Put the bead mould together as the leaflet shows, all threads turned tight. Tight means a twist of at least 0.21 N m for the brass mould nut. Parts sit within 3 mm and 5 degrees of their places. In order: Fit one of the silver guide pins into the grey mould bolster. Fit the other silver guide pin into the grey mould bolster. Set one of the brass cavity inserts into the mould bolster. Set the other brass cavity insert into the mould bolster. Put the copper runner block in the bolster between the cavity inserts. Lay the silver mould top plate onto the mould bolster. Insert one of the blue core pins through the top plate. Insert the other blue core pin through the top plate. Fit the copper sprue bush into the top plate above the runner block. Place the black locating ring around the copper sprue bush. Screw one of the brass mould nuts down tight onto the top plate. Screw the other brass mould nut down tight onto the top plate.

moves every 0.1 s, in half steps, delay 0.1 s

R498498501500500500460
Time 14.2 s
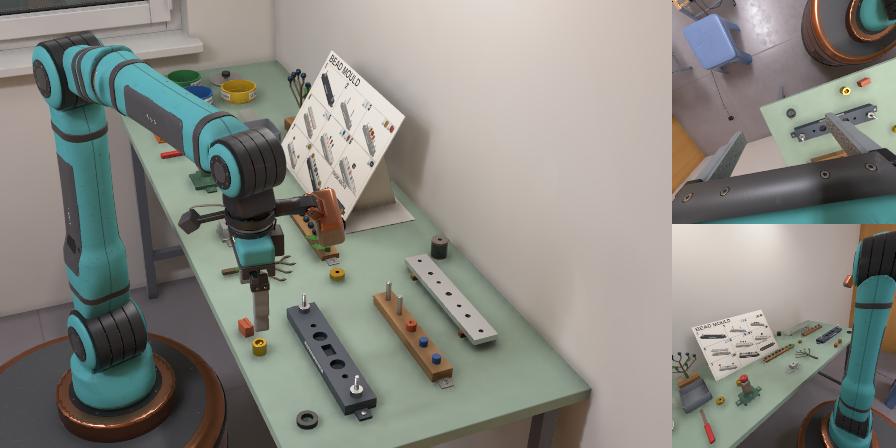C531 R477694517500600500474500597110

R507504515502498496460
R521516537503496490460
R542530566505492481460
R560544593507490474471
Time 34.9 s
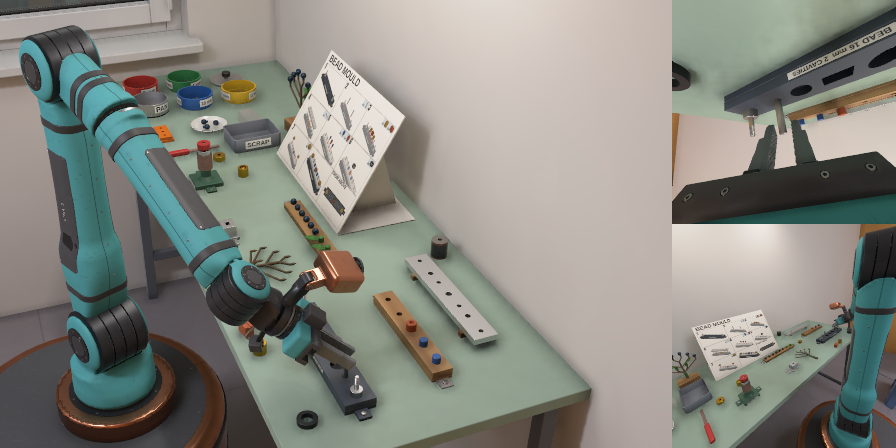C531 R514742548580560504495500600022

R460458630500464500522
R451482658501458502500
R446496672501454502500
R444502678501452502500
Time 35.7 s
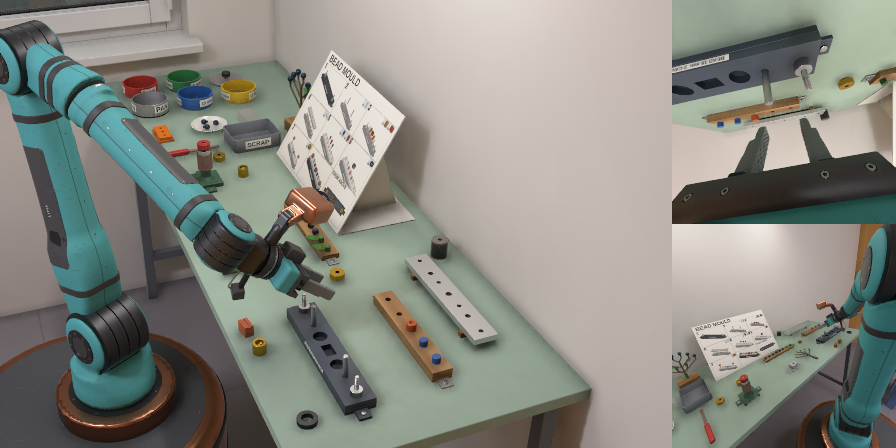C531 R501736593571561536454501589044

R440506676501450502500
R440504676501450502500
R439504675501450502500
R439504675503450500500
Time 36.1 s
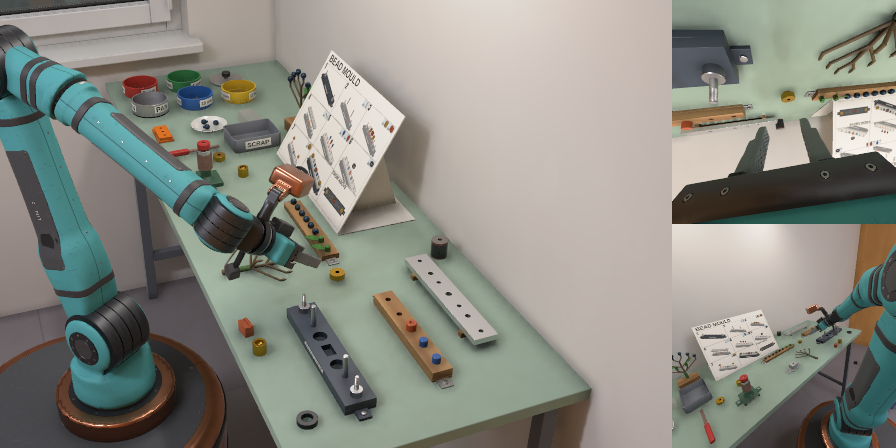C531 R493737620559561552434501575044

R437504673503450500500
R437506673503450500500
R437504673503450500500
R438506670501450502500
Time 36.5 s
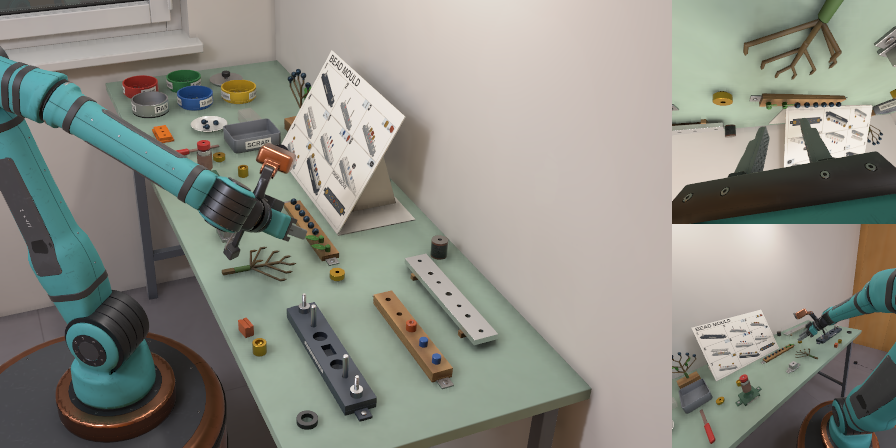C531 R484738646544561565417500556044

R438506668500452500500
R438506665500452500500
R440504664502452499500
R440504664503452500500
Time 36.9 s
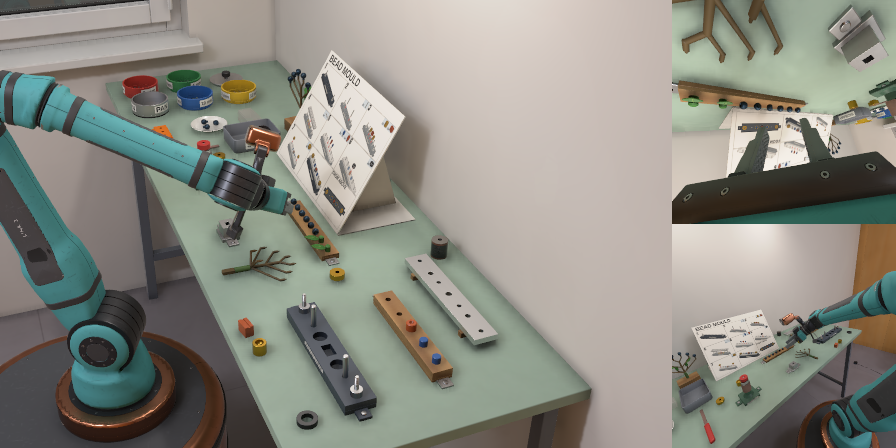C531 R475739671527562574406500534044

R442504662503452500500
R440504664503452500500
R438504665503452500500
R438504668503452500500
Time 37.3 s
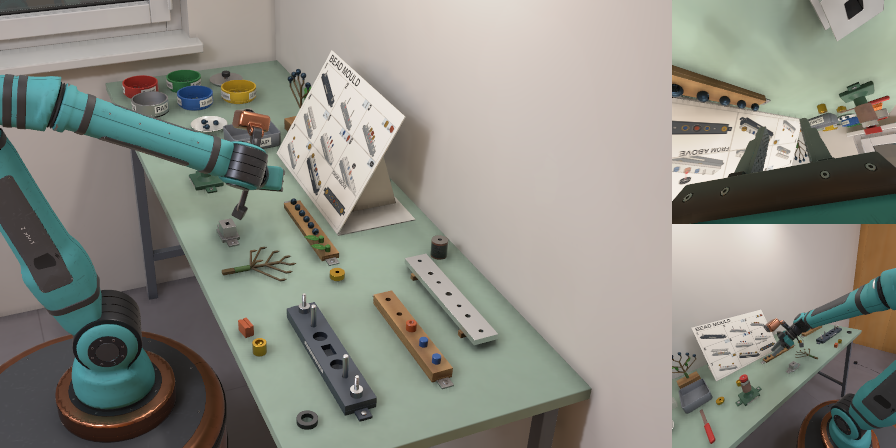C531 R467740696508562578401500510044

R437504669501452502500
R437506666501452502500
R437504663501452502500
R444504646503456500500
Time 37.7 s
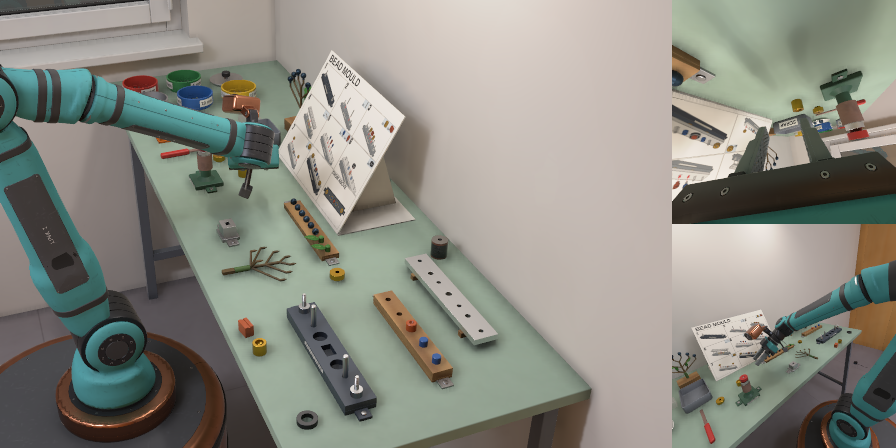C531 R458741720489562577401500486044

R452502621503464500500
R467502584503474500500
R480500549
hold
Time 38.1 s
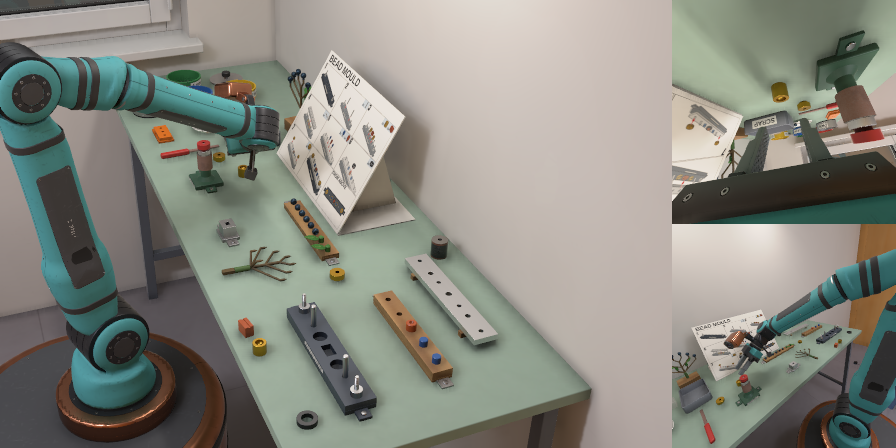C531 R451742738475562574405500468044

hold
hold
hold
hold
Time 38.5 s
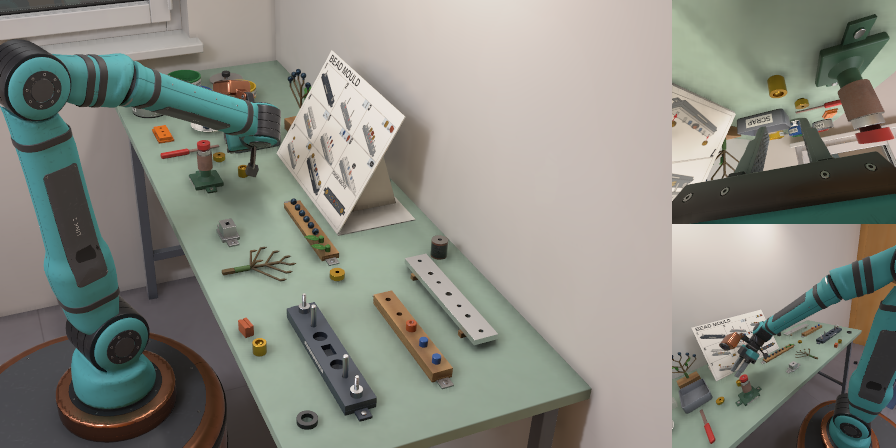C531 R451742740473561574406500466044

hold
hold
R500498497
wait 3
R499516498
R499532498
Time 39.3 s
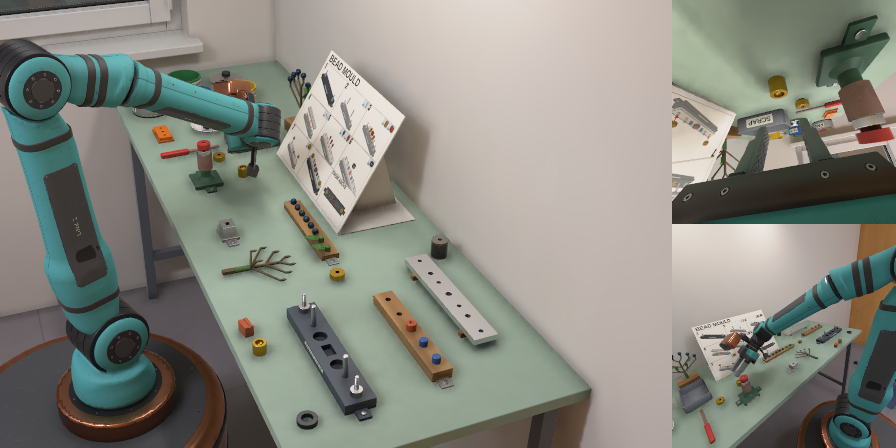C531 R451742740473561574406500466044

R496550498
R496556498
R496552498
R496546498
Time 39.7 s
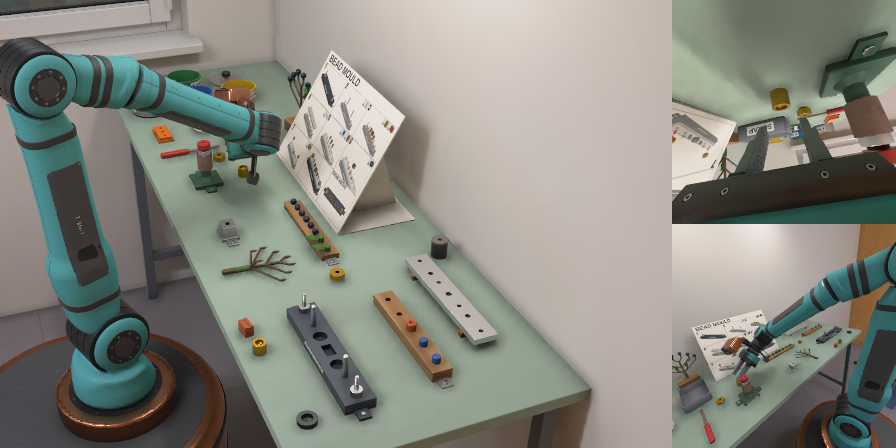C531 R451749740473561574406500466044

R497532500
hold
hold
hold
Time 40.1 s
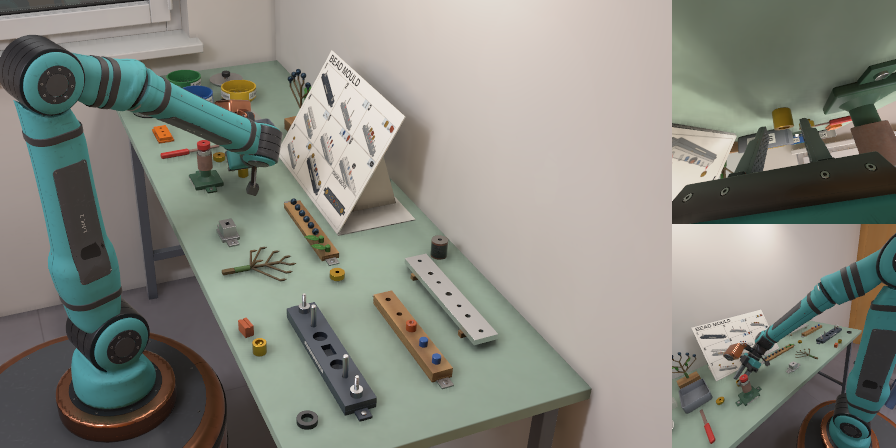C531 R450754740473561574406500466044

hold
R499498498500500500460
R499498498500500500460
R499498498500500500460
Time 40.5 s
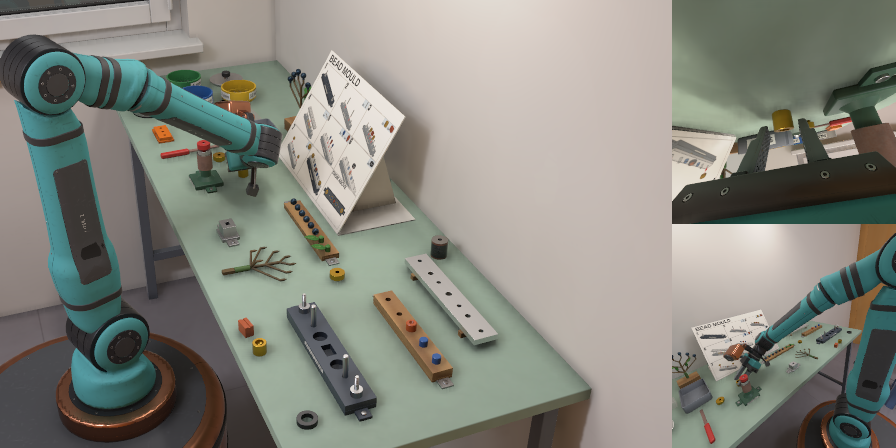C531 R450754740473561574406500466026

hold
R500494497
R503476488500502500500
R509456475500508500500
R518442442500516500500
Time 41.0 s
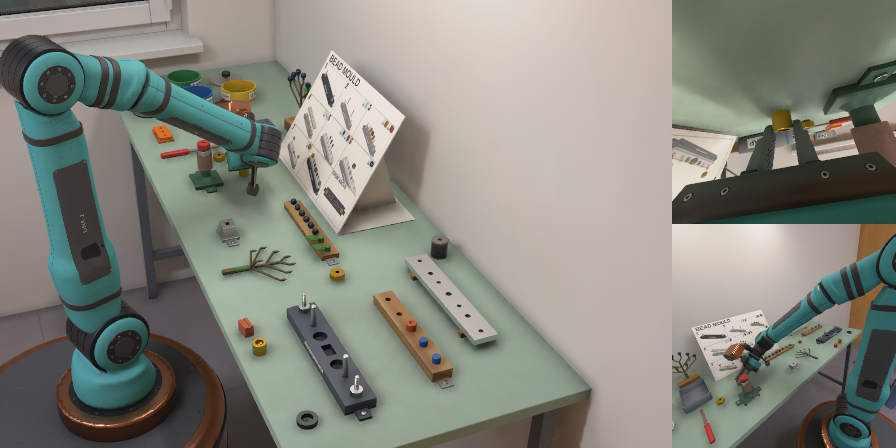C531 R451752739474561574406500467025

R531440410500526500500
R539450381500534500500
R544460364500540500500
R546468357499542498500
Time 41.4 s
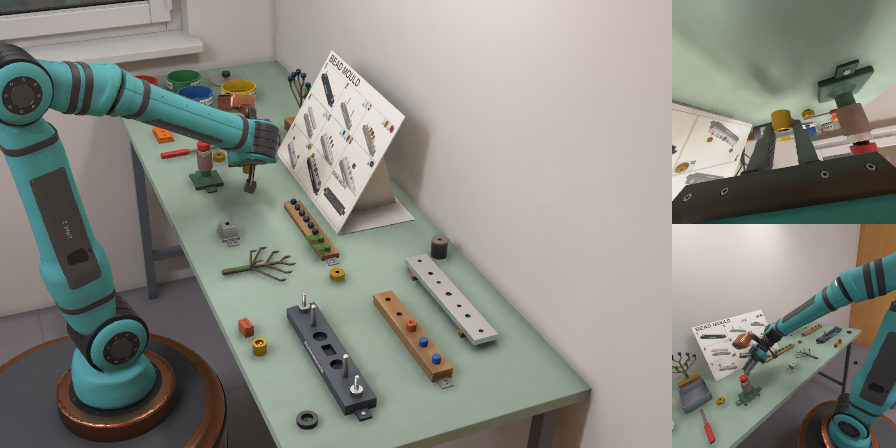C531 R456744724485561578402499481025

R548472353499542498500
R549474352499544498500
R549474352499544498500
R548474351497544500500
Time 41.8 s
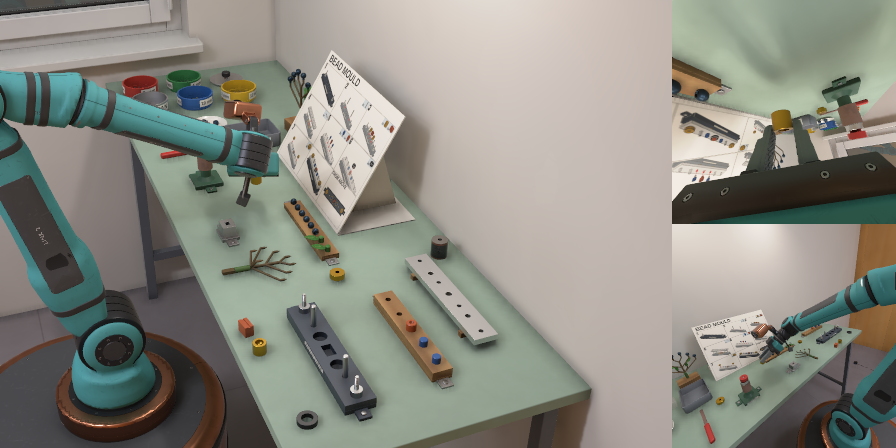C531 R463740702502561579400500503025

R548474351497544500500
R548474351497544500500
R548474351499544498500
R549474348499544498500
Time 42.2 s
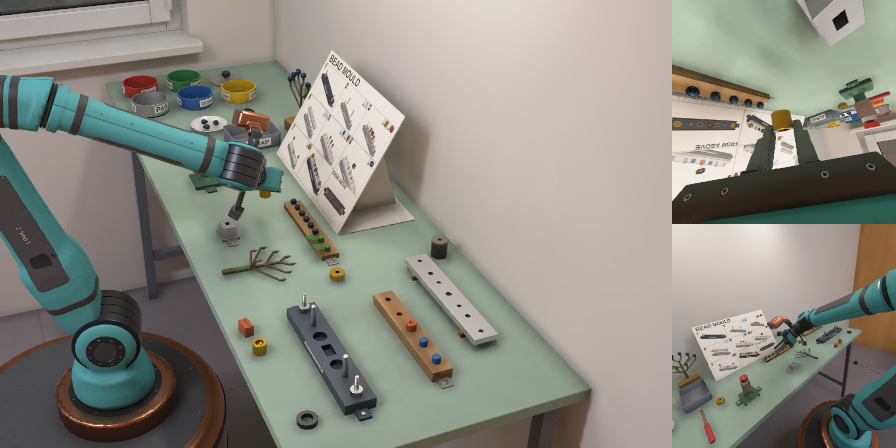C531 R471736679520561577403499525025

R549474348499544498500
R550474347498544501500
R550472347498544501500
R550472347498542501500
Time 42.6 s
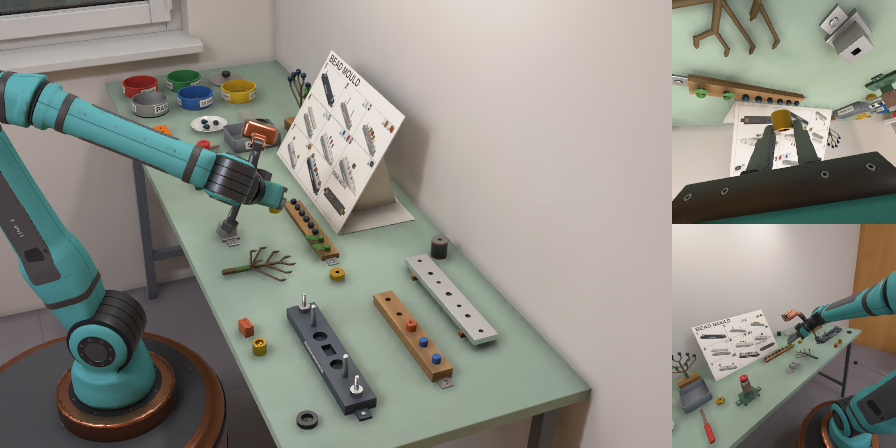C531 R478733657536561570411499546025

R549472345497542500500
R549474345497544500500
R548474343499544498500
R548474343499544498500
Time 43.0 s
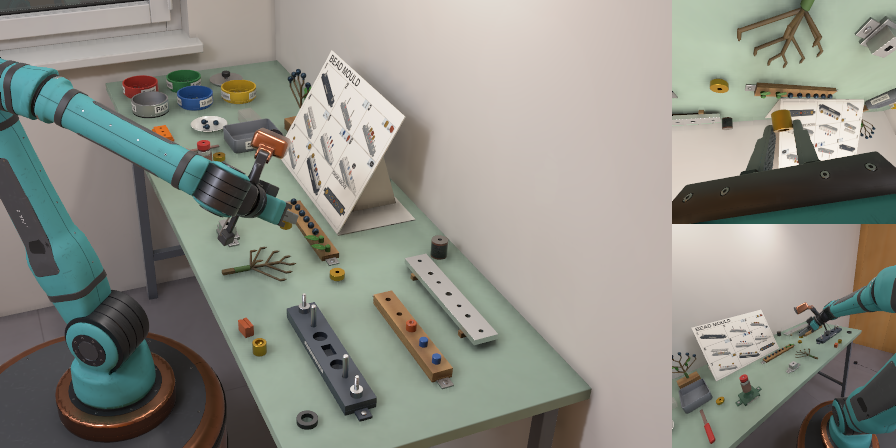C531 R485729634550562561423499564025

R546474342500544500500
R546474342498544501500
R546476342498544501500
R548484341497544500500
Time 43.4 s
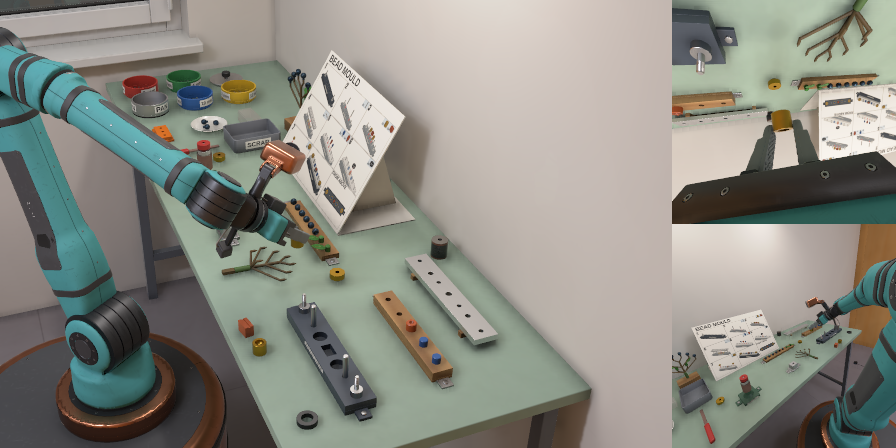C531 R492725610562562548440499580025

R546496342499544498500
R544512351499542498500
R537530365499538498500
R531548387499532498500
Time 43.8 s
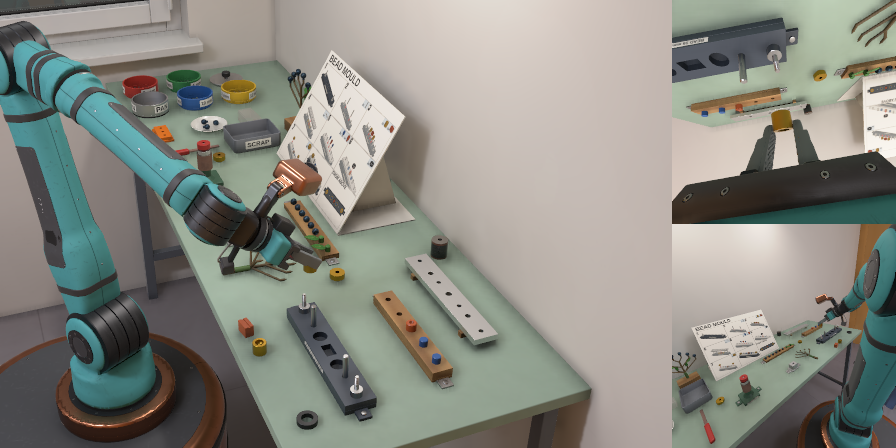C531 R499726588571562534458499591025

R524564410500524500500
R517578434500518500500
R511586453498512501500
R506588472498508501500
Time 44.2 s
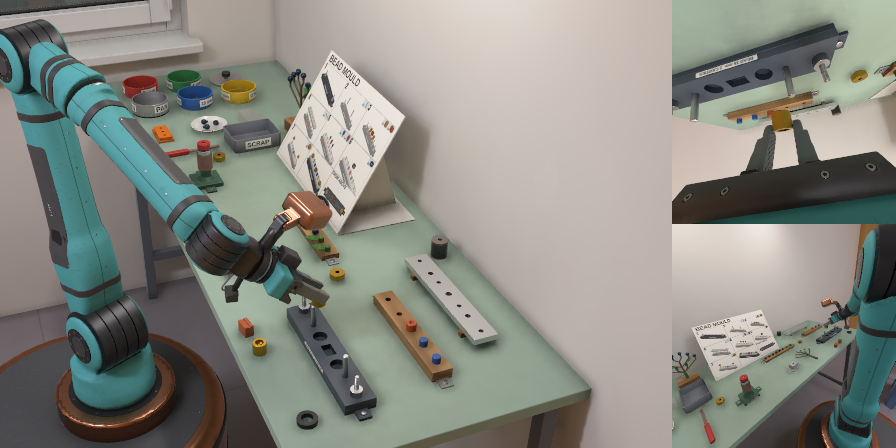C531 R502737576575561525468499595025

R503578485
R501558494
hold
R497512500
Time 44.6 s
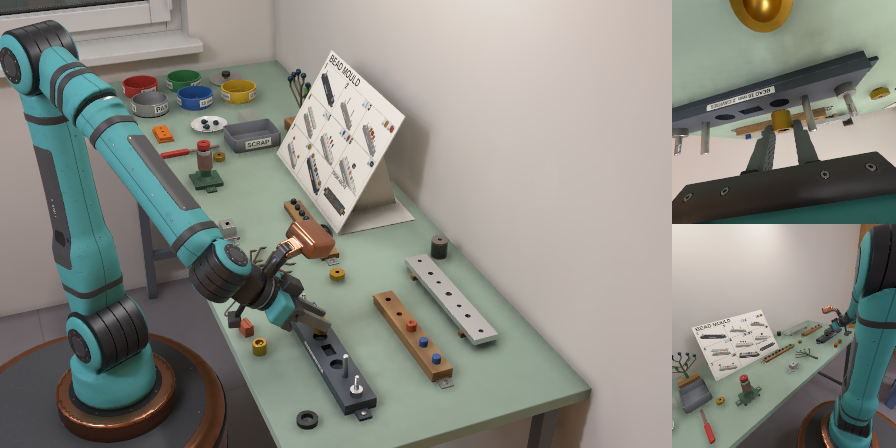C531 R503747574575562524470500595025

hold
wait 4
R497496502
hold
hold
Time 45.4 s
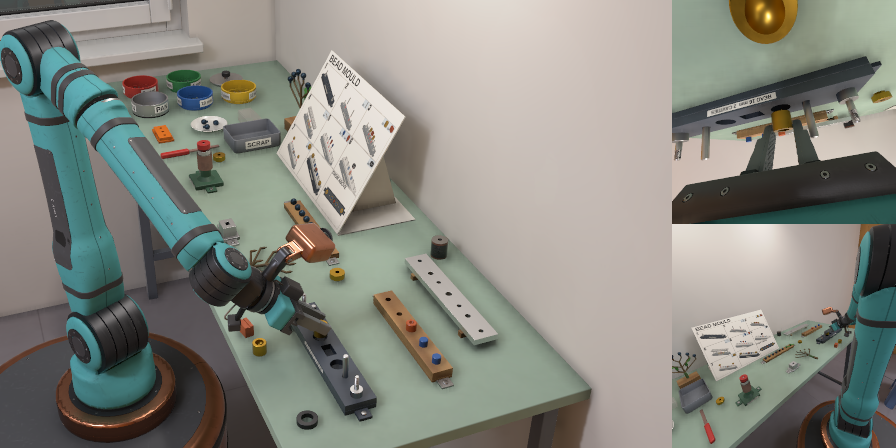C531 R503747574575562524470500595025

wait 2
R498498501
R498502501
R498506501
R498510501
R498512501
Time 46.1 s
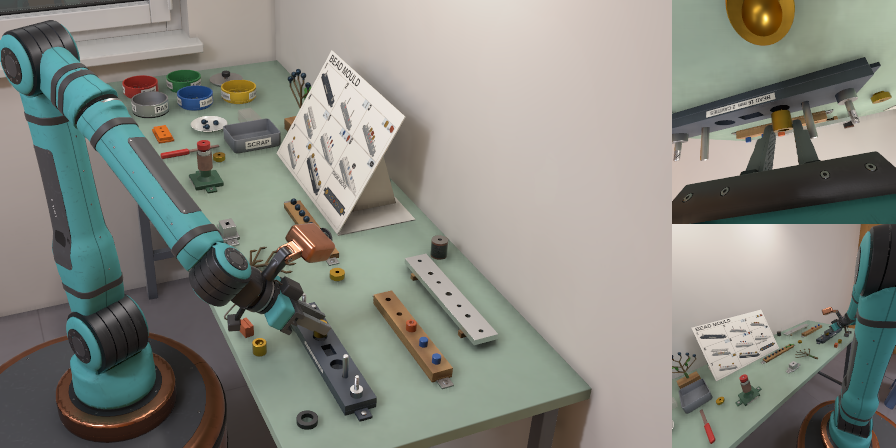C531 R503748574575562524470500595025

R498512501
R497512500
R497512500
R497514500
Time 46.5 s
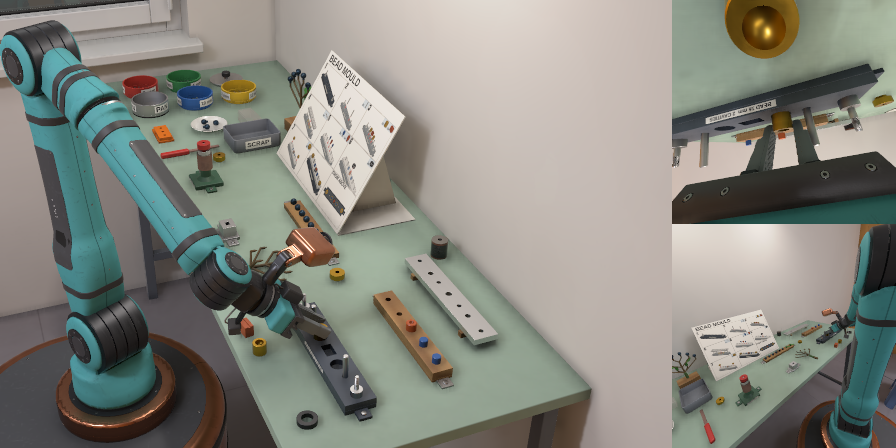C531 R503750574575562524470500595025

R498512501
hold
hold
hold
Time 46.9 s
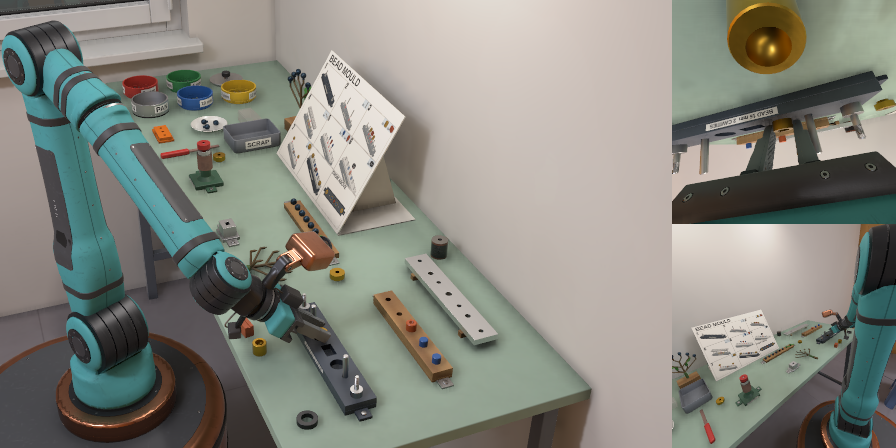C531 R503752574575562524470500595025

R498498501500500500500
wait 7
R498498501500500500510
R498498501500500500504
hold
R497478500
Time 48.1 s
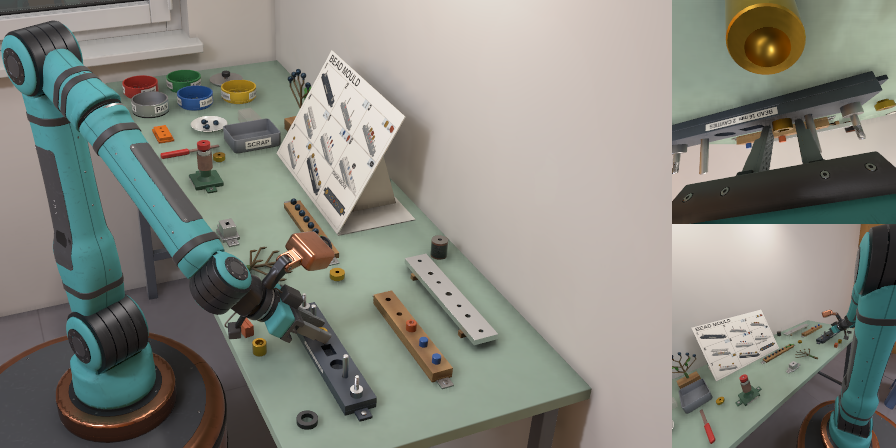C531 R503752574575562523470500595029

R497452500
R489422499
R478400497500502500500
R449406489500506500500
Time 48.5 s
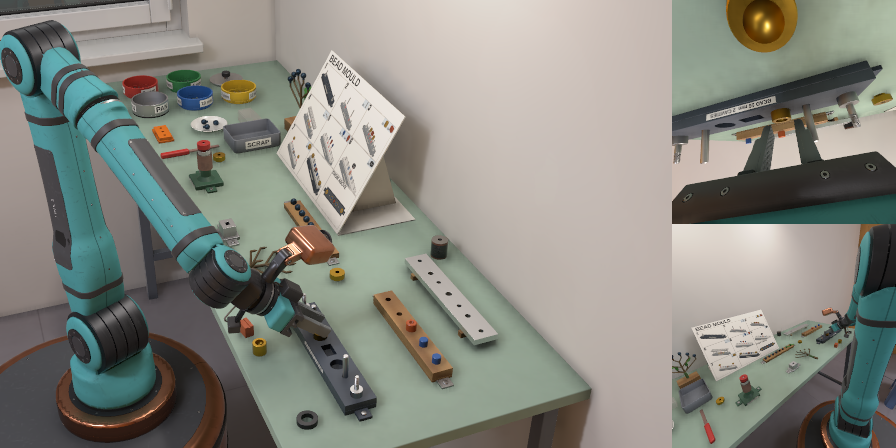C531 R502745574575562524470500595029

R414426484500512500500
R386464477500514500500
R372500476500516500515
R383528477500514500500
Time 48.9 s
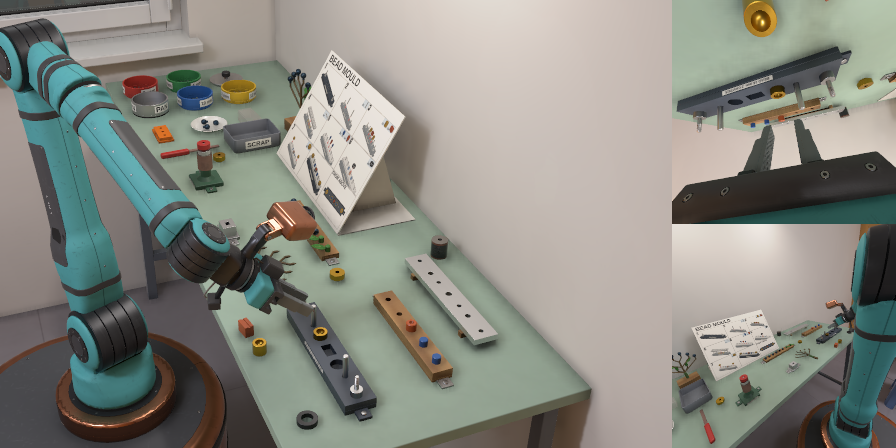C531 R490735572576562520475500597031

R407546481500512500500
R437540488
R467528493
hold
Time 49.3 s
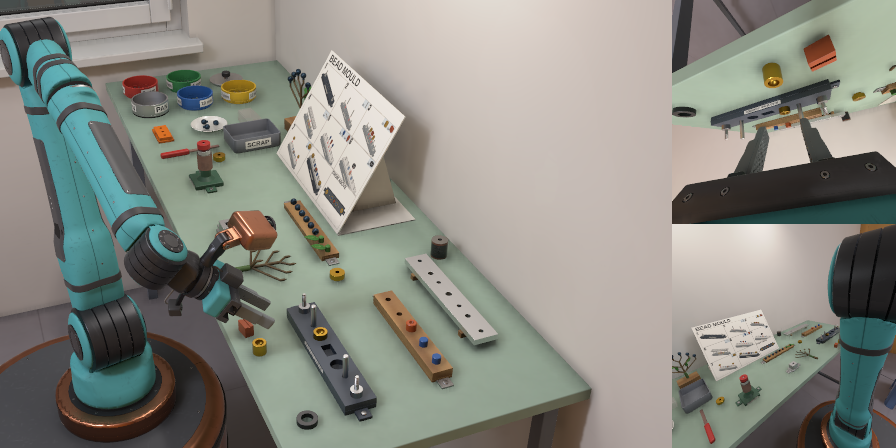C531 R476740569578561515481500598044

hold
hold
R497500500
hold
R497510500
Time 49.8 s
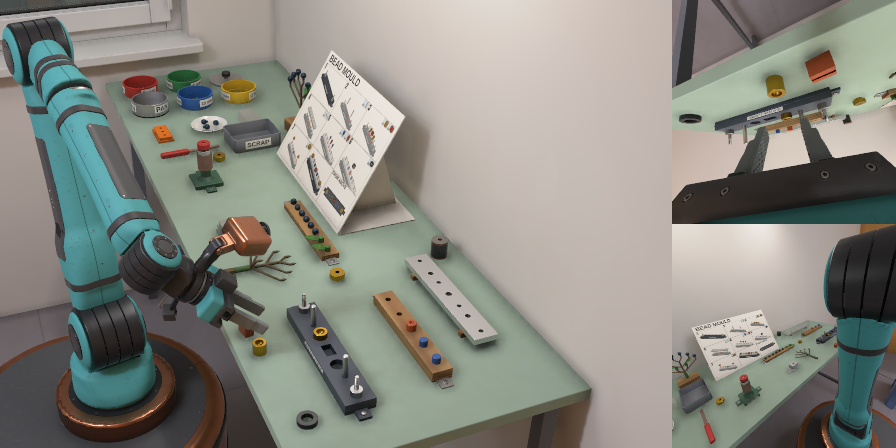C531 R475742569577562515481500598044

R498526501
R500544500
R499554498
R499556498
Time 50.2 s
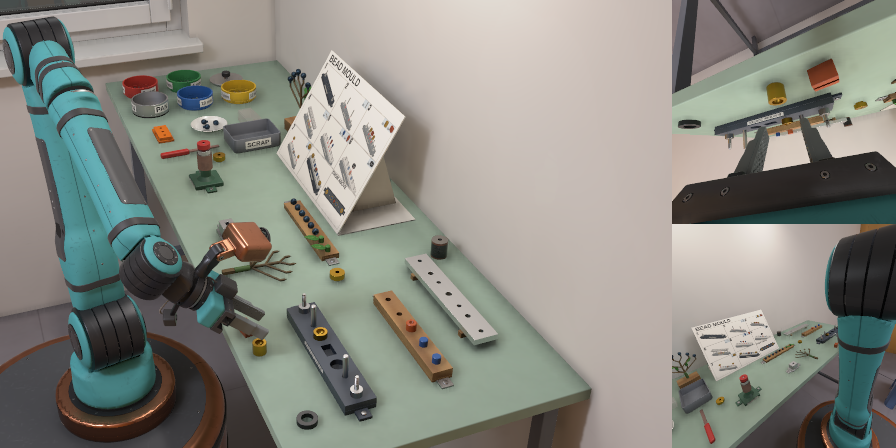C531 R475747569577562515481500598044

R497552500
R497538500
hold
hold
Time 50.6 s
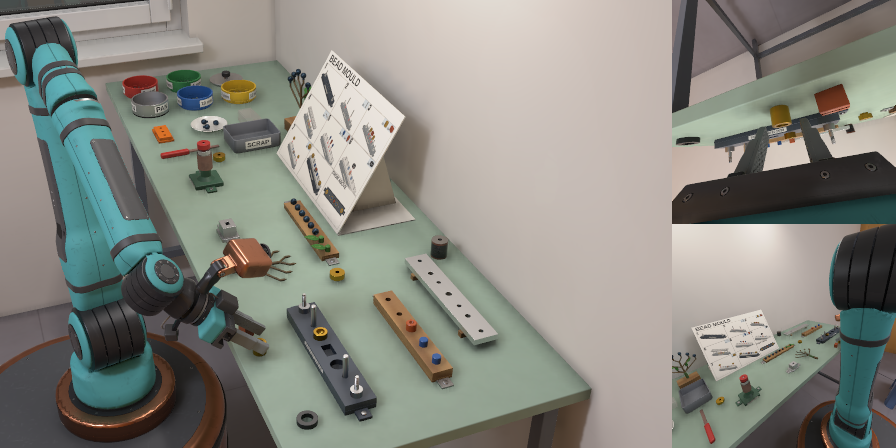C531 R475754569577562515481500598044

R497502500
hold
hold
R498498501500500500460
R498498501500500500460
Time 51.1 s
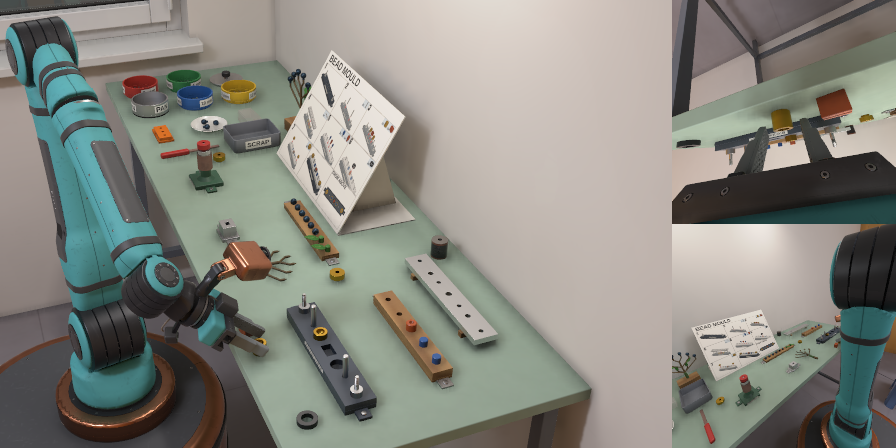C531 R475754569577562515481500598036

R498498501500500500464
hold
R499498498
R505482496
R517458492500502500500
R546440481
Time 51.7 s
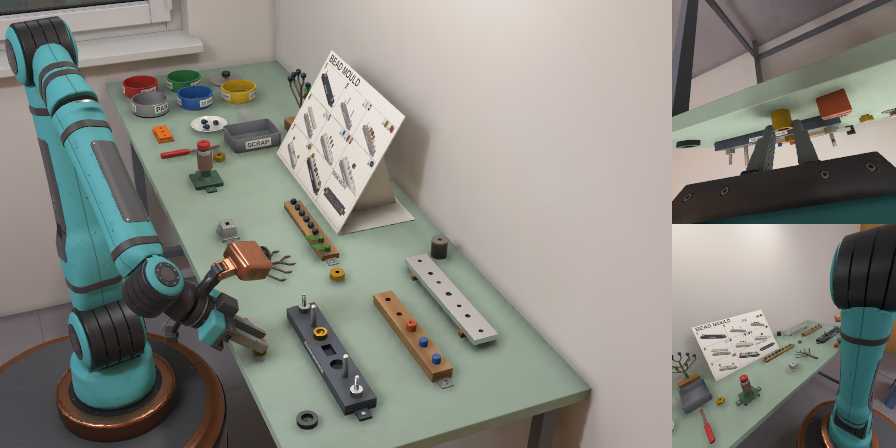C531 R476753569577562515481500598025

R581434467500504500500
R611442454500506500500
R632452445499508498500
R637466444500508497500
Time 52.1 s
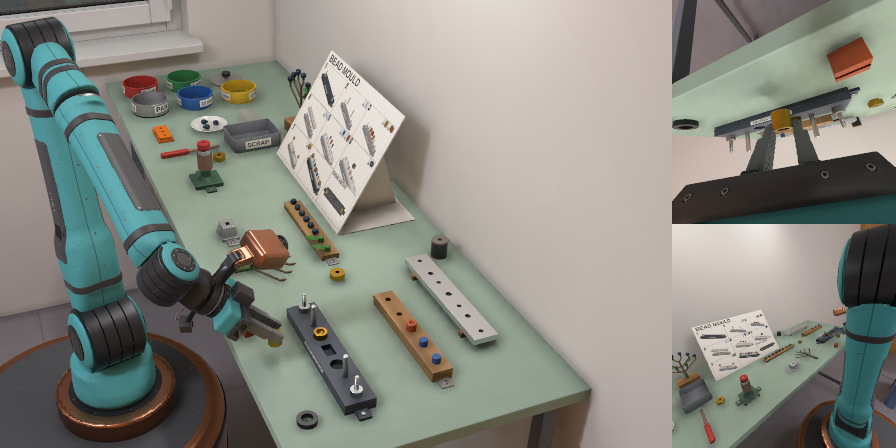C531 R487745564577563513483500599025

R633482447
R609506458500506497500
R578532470
R542536482
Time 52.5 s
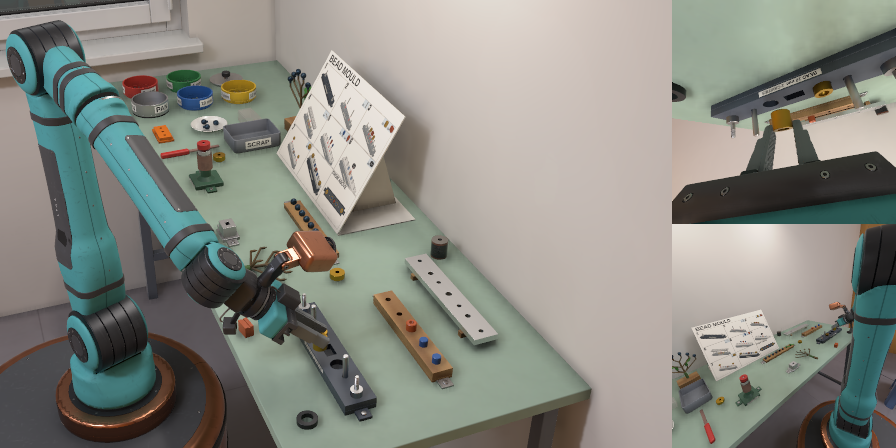C531 R507743556578562511487500599025

R518526491
R505512496
hold
hold
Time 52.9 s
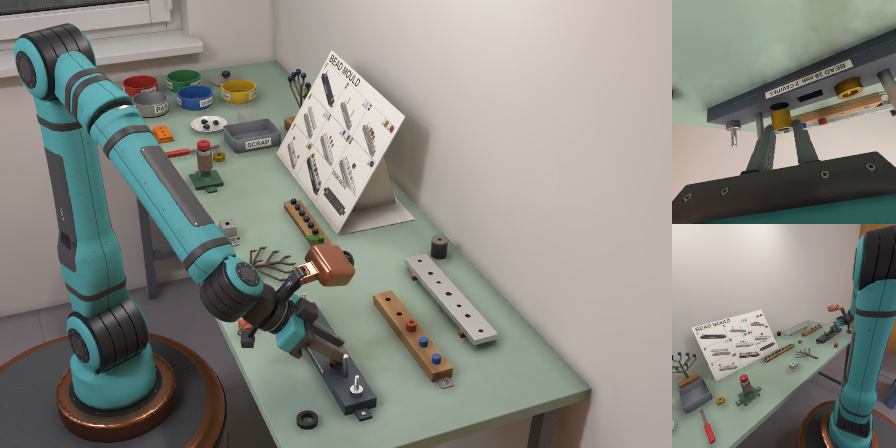C531 R511747554578562510487500599025

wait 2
R498500501
R498502501
R498506501
R498510501
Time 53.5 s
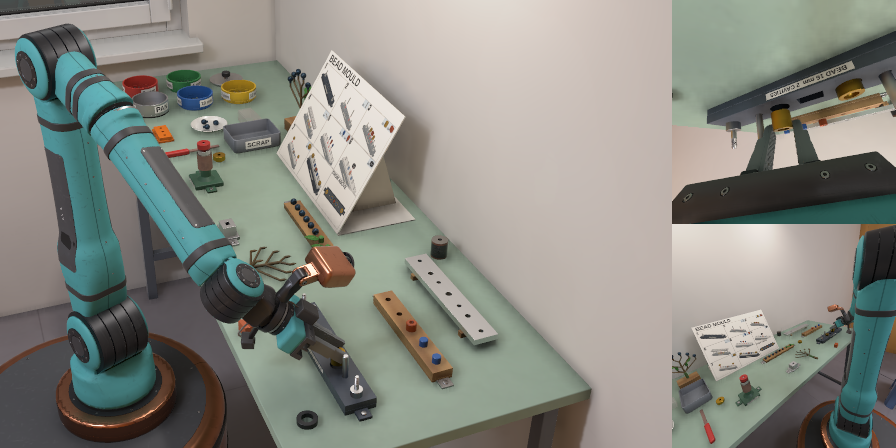C531 R511748554578562510487500599025

R497512502
R497514502
R497514502
R498514501
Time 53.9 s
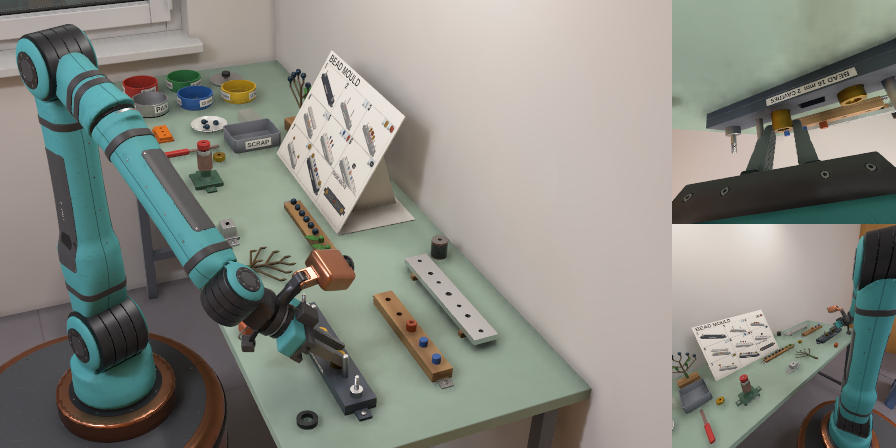C531 R511749555578562510487500599025

R498512501
R498508501
hold
hold
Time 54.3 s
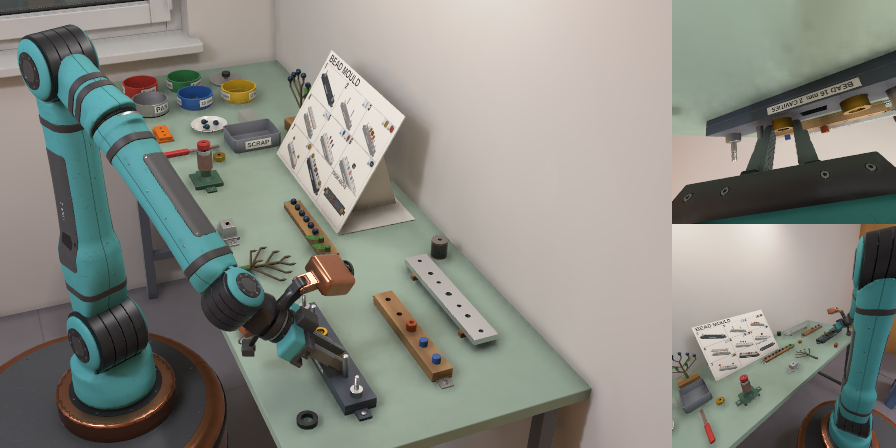C531 R511752555578562510487500599025

hold
R498498501
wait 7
R498498501500500500510
R498498501500500500504
R498494501
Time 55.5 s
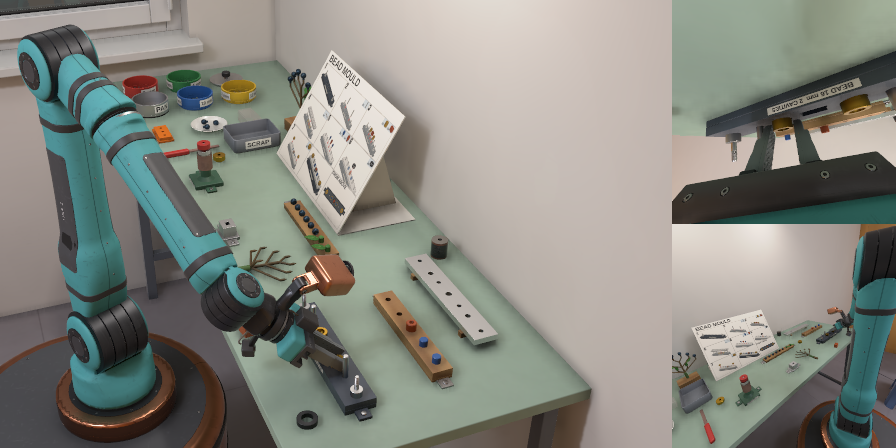C531 R511752555578562510488500599033

R496476501
R494456502
R483434511500496500500
R466422521500492500500
